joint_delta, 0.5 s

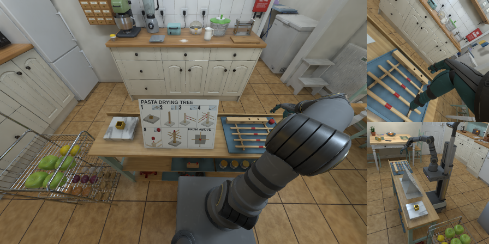R joints 22 11 -32 99 44 54 -73, 411 -284 235, 0 0 -100, 100 0 0, 81, tips 13 -10 103, 18 89 104, 3 90 105. Torso joints 482. Base. Camera 17 159 688, 62 2 -78, 3 -100 0

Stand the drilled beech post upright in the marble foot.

B507493505
